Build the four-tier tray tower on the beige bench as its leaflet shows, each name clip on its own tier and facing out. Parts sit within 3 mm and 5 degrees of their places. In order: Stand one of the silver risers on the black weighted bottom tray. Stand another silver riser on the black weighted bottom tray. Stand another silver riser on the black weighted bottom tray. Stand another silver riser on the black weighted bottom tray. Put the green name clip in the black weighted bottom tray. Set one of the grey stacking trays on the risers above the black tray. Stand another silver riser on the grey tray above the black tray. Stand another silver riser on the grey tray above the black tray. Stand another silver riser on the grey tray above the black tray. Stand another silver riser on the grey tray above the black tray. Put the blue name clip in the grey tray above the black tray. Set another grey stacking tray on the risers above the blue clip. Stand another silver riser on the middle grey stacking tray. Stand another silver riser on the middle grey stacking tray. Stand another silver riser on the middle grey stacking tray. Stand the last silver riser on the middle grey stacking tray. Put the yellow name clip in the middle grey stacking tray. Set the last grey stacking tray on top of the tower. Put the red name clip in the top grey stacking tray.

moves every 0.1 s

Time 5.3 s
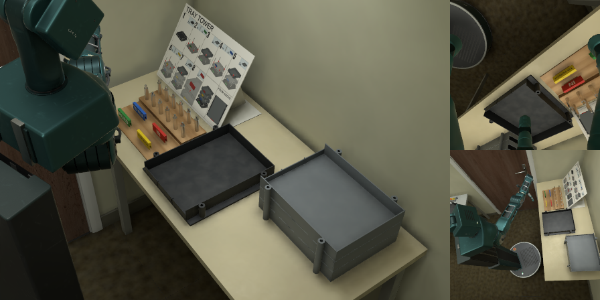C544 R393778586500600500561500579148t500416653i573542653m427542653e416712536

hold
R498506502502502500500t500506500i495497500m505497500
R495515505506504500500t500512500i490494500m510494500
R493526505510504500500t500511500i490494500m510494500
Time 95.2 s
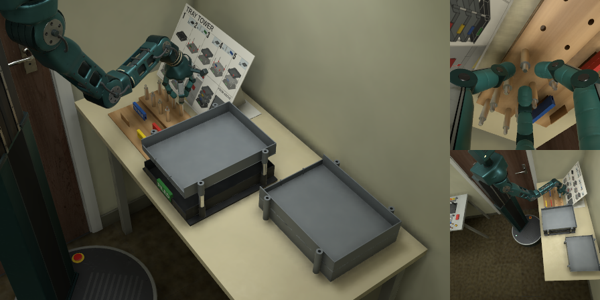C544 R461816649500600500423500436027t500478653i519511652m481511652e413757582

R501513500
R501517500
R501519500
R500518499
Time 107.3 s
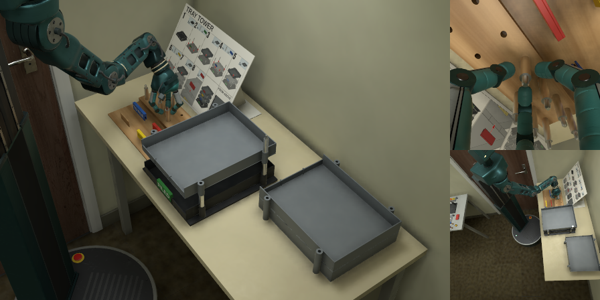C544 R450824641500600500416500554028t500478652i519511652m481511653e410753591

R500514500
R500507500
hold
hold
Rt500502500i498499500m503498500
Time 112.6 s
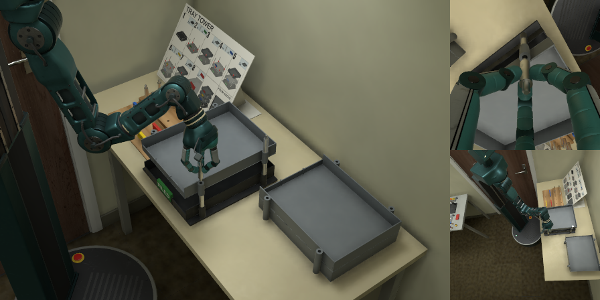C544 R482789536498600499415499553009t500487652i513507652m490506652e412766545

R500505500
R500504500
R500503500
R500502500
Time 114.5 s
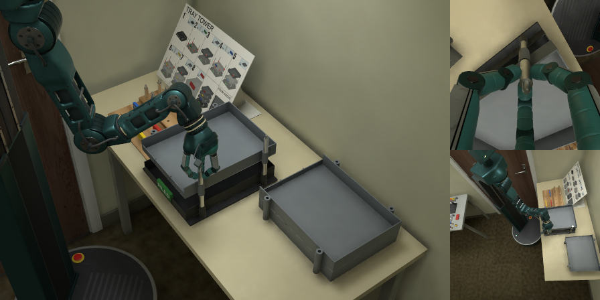C544 R482794536497600498416499553012t500486652i514508653m489506653e410766545

Rt500498499i501501499m498501499
Rt500498499i502501499m498501499
Rt500495500i504502500m493504500
Rm494503500
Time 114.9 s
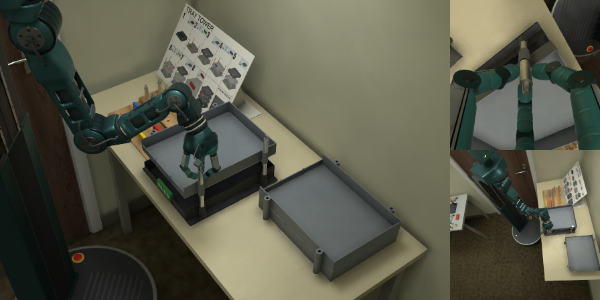C544 R482794536497600498416499553018t500482652i516509652m486508652e410766545

Ri502501501
hold
hold
hold
R500489500t500498500i501501499m499501500
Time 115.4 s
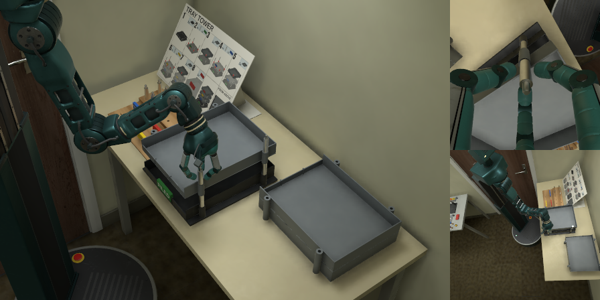C544 R482794536497600498416499553025t500479652i518511653m482510652e410766545

R500479502500499501500
R498473513499494501500
R495473526498488501500
R493484539498485501500
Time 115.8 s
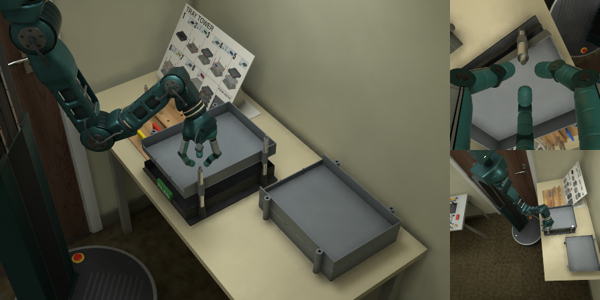C544 R481784542497600496411499545028t500478652i519511652m481511652e414765547

R491497550498483502500
R489504553499483502500
R489507553501484502500
R489510553502484502500
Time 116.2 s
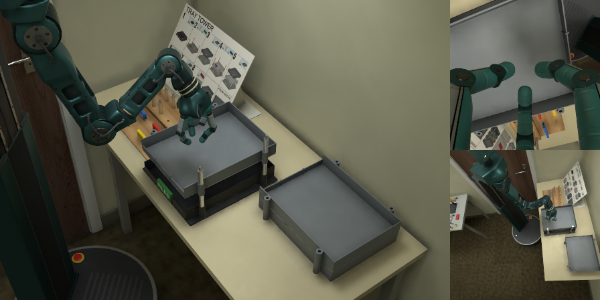C544 R476784564496600493402497522028t500477652i519511652m481511652e412765553

R489511552501485502500
R489512552501485501500
R489512552502485501500
R488512552502485501500
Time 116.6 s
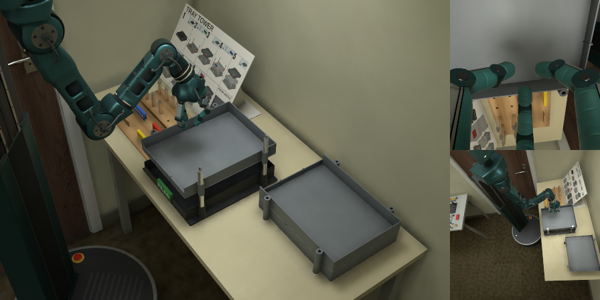C544 R471789587495600493400495498028t500477652i519511652m481511652e410765559

R488513552502486501500
R488514551502486501500
R489514551502486500500
R489516551503486500500
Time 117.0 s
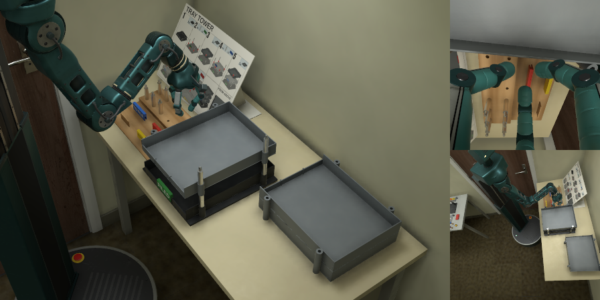C544 R466795610496600493403494476028t500477652i519511652m481511652e410764566

R489517551503485500500
R489518550502485500500
R489519549502486499500
R489520549503486499500
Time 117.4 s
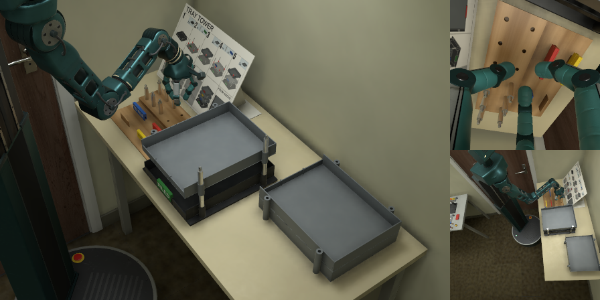C544 R461804633497600494411495455028t500477652i519511652m481511652e410761575

R489520549504486499500
R490519547504486499500
R490518543504487499500
R492514534503490499500
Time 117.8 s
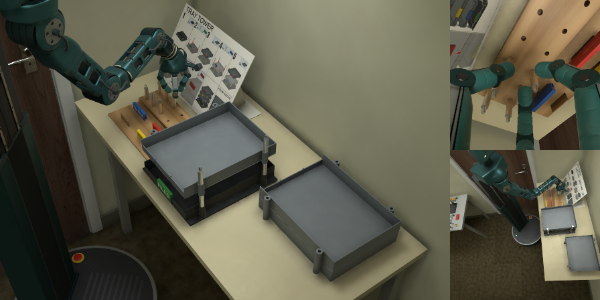C544 R456812653499600498422498437028t500477652i519511652m481511652e412755585

R495510523502493499500
R498505511
hold
R501499500
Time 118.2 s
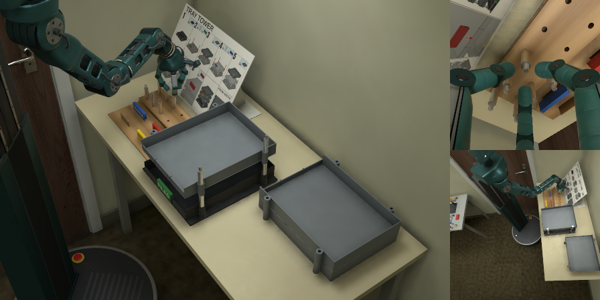C544 R454815660500600499426499432028t500477652i519511652m481511652e412753589

R501500500501500500500
R501500500
R500501499
R500506499
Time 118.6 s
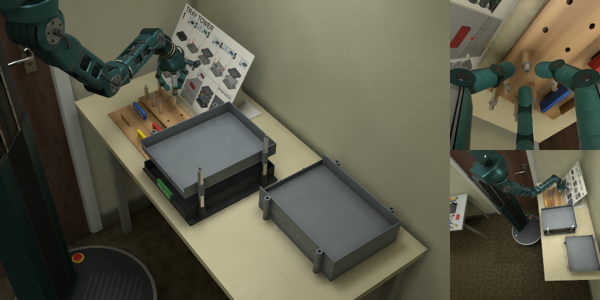C544 R454815660500600500426500432028t500477652i519511652m481511652e412753589

R500513499
R500518499
R500520500
R500519500
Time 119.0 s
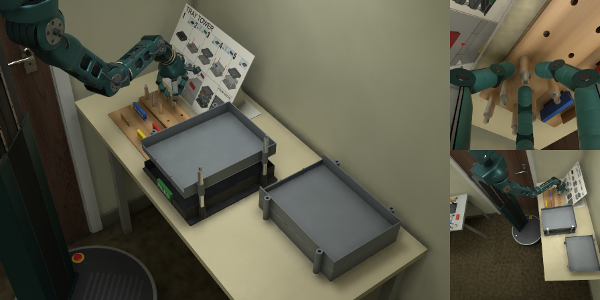C544 R454822659499600500426499432028t500477652i519511652m481511652e412753589

R500514500
R500508500
hold
hold
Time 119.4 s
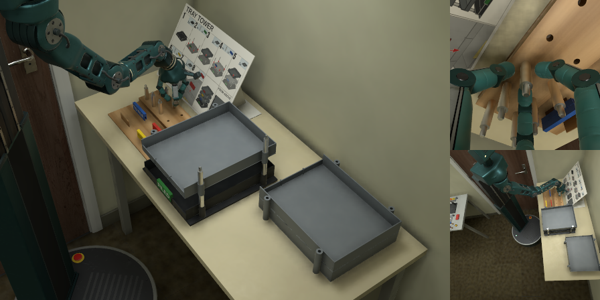C544 R454826660500600500426500432028t500477652i519511652m481511652e413752590

hold
Rt500502500i499499500m502499500
Rt500504500i497498500m504498500
hold
Rt500504500i497498500m504498500
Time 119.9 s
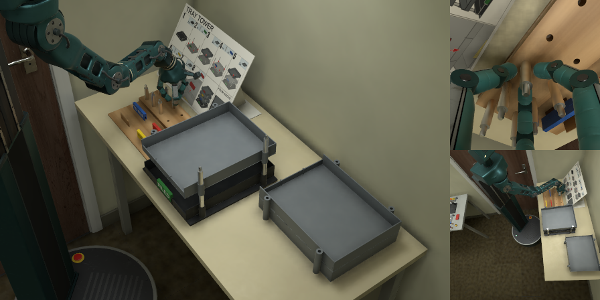C544 R454826659500600500426500432022t500481652i517510652m484509652e413752590

Rt500504500i497498500m504498500
Rt500504500i497498500m504498500
Rt500504500i496498500m504498500
Rt500504500i496498500m504498500
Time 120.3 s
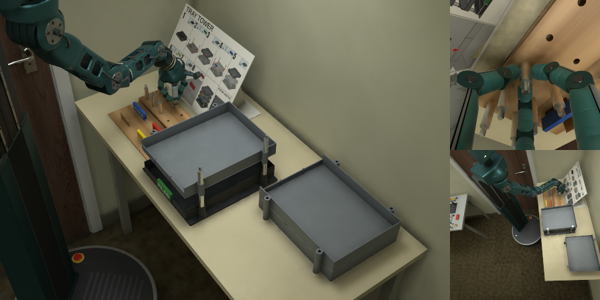C544 R454826659500600500426500432014t500485652i514508652m488507653e413752590

Rt500500501i500500501m501500500
Rt500504498i494497497m507496496
Rt500509495i488493493m513493492
Rt500512493i484491490m516491490
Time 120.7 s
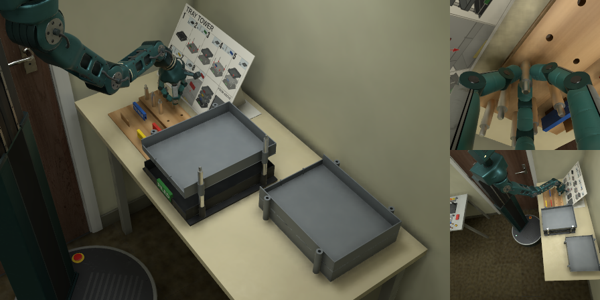C544 R454826659500600500426500432011t500487652i513508653m489506652e413752590

hold
hold
R500489500
R500478500
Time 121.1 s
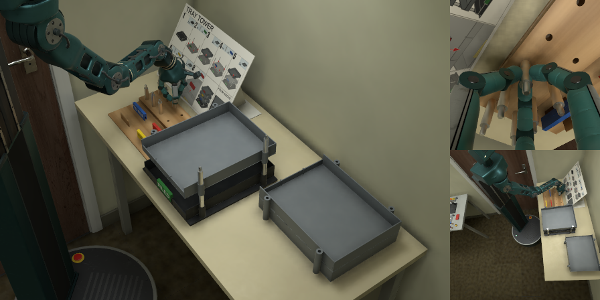C544 R454825660500600500426500432010t500488651i513507652m489506652e413752590

R500466500
R501456499
R507453494500503500500
R514456487499506500500
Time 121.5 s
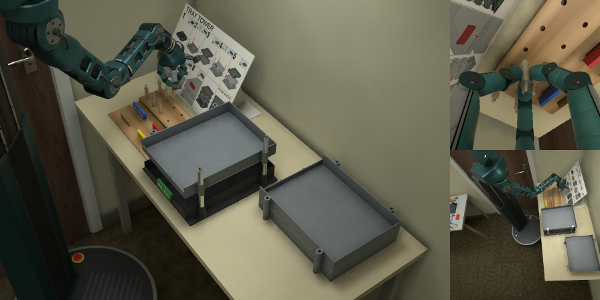C544 R455807659500600501425501434010t500488651i513507652m489506652e412754588

R524464478499509501500
R532473471500511501500
R536479467500512501500
R537482466500511501500
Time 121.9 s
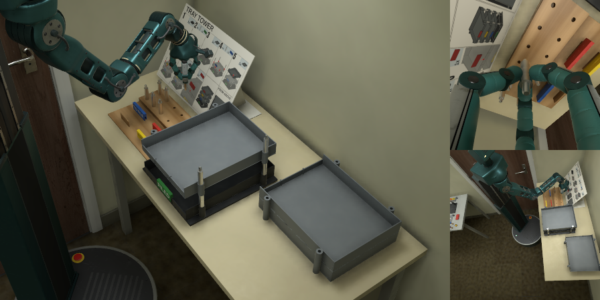C544 R468794647499600501416500446010t500488651i513507652m489506652e417754584

R537483465500511501500
R536485465500511500500
R534489466500511500500
R532493468499510499500
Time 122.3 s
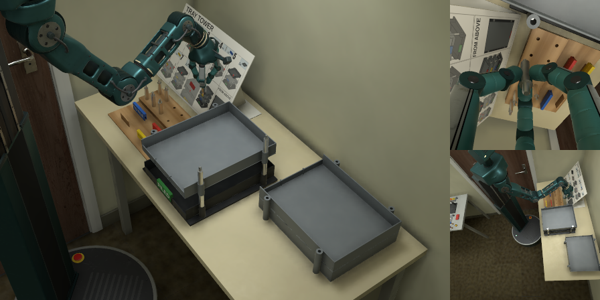C544 R484788632498600502408499461010t500488651i513507652m489506652e425753580

R525496474498507499500
R516499482498504499500
R508501491
hold
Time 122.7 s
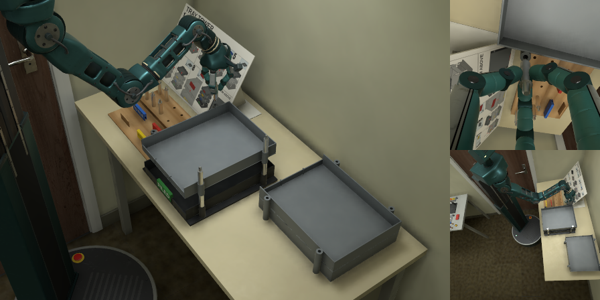C544 R492787623500600500405500468010t500488651i513507652m489506652e428752577

hold
hold
R500500500500501499500
R499502501500502499500
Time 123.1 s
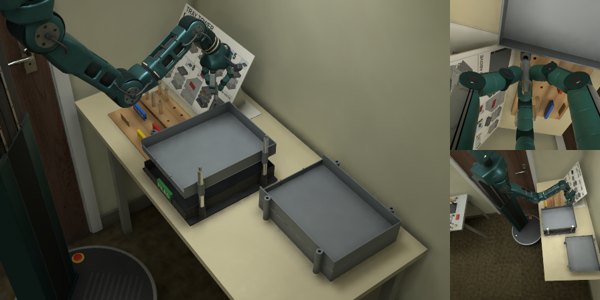C544 R492787623500600500405500468010t500488651i513507652m489506652e428752577

R498503501499502500500
R499504501499502500500
R499504502499502499500
R499504501499502499500
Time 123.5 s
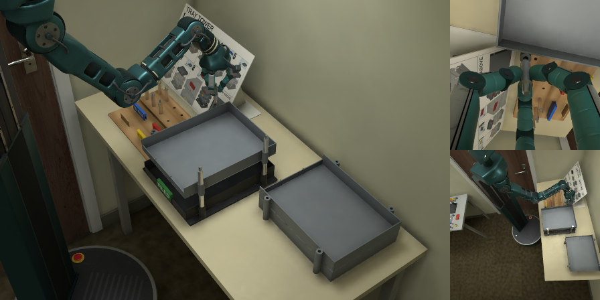C544 R492789624501600499404501471010t500488651i513507652m489506652e427753578

R499504501499502500500
R499504500
R500503500
R500503500
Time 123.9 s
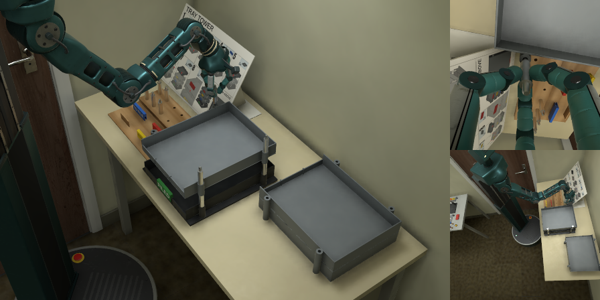C544 R491791624501600498404500473010t500488651i513507652m489506652e427753578

R500502500
R500502500
R500503500
R500504500
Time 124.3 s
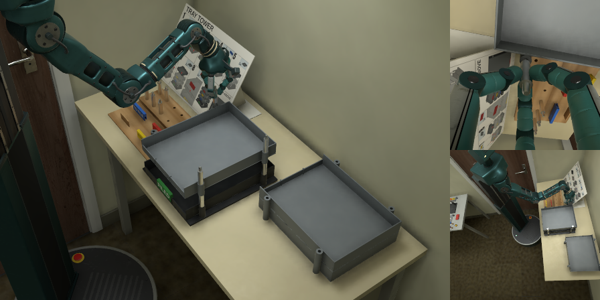C544 R491792624501600498404500473010t500488651i513507652m489506652e427753578

R500504500
R500504500
R500505500
R500505499
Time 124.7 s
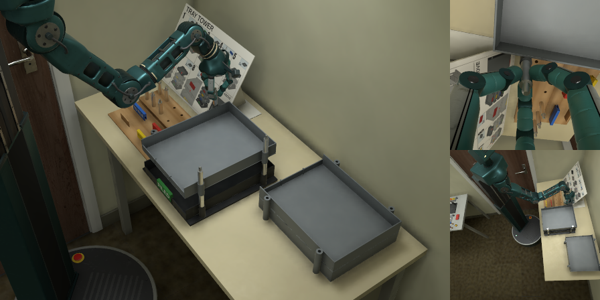C544 R491794624501600498404500473010t500488651i512507652m489506652e427753578

R500503499
R500501500
hold
hold
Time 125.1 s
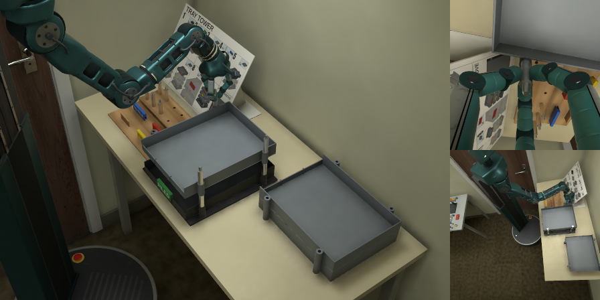C544 R491795624501600498404500473010t500487652i513507652m489506652e426753578

Rt500505498i492495496m508496496
Rt500501500i499500500m501500500
Rt500499500i501500500m499500500
Rt500499500i501501500m499501500
R500501500t500498499i502501499m498501499
Rt500497499m498501499
Rt500495500i504502500m495503500
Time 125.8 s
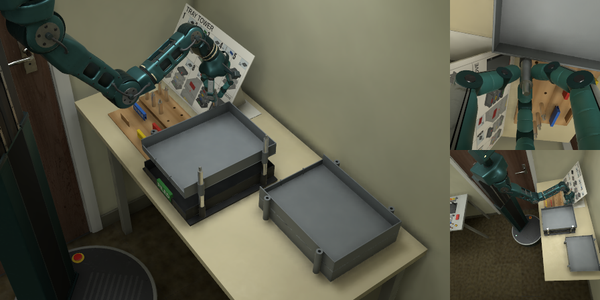C544 R491795624501600498404500473016t500484651i515509652m487508652e426753578

Ri503502501
Rt500497501
hold
hold
hold
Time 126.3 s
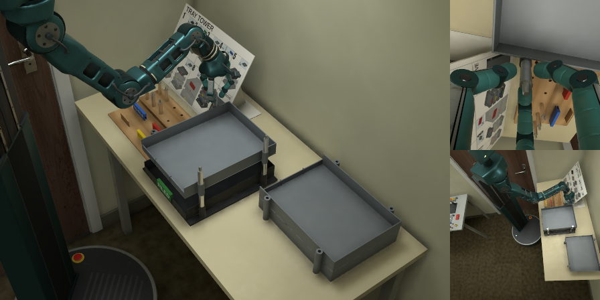C544 R491795624501600498404500473024t500480652i518510652m483510652e426753578

R500490500t500498500i501501500m498501500
R499478501
R493469505499497498500
R486468510499494497500
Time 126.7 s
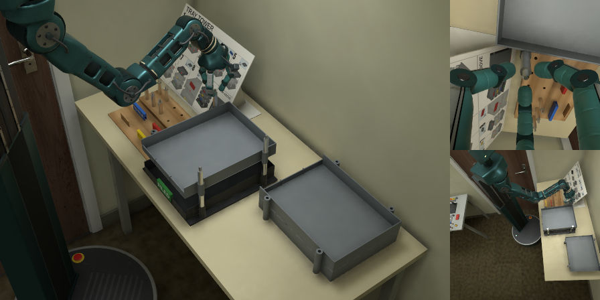C544 R490787625502600498404502471027t500478652i519511653m481511652e427752579

R473485518499491498500
R463506524499489500500
R460522524499489501500
R461529522500490502500
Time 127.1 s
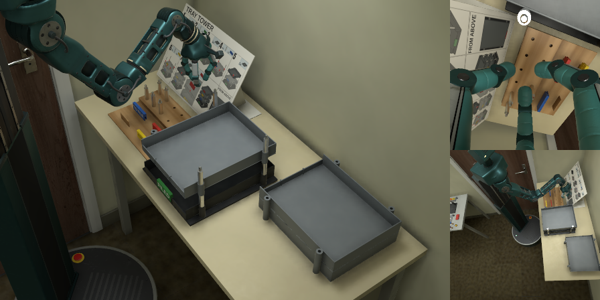C544 R476787634504600497410503457028t500478652i519511653m481511652e419755581

R462532521500490502500
R463532521501490502500
R463532520502490502500
R463532519502491502500
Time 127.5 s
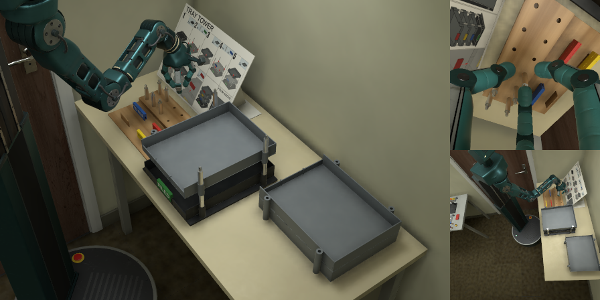C544 R459801643502600498417500444028t500478652i519511653m481511652e411759579

R464531519501491501500
R467529517501491501500
R474523513502493501500
R482515509502495501500
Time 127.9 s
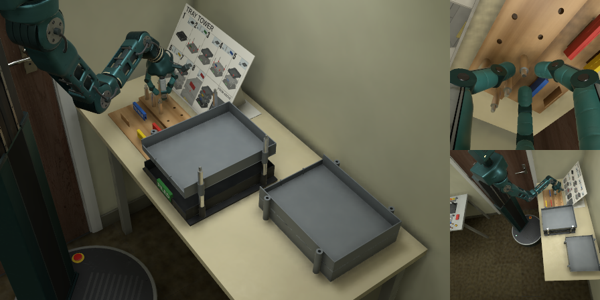C544 R445813651501600500425500434028t500478652i519511653m481511652e405760579

R491507504
R498502501
hold
hold
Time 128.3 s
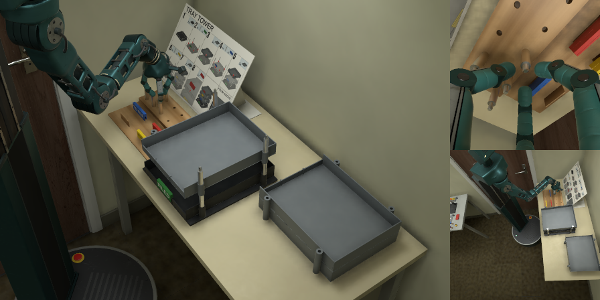C544 R443815652500600500426500432028t500478652i519511653m481511652e404760579

R501506500
R501513500
R500518499
R500520499
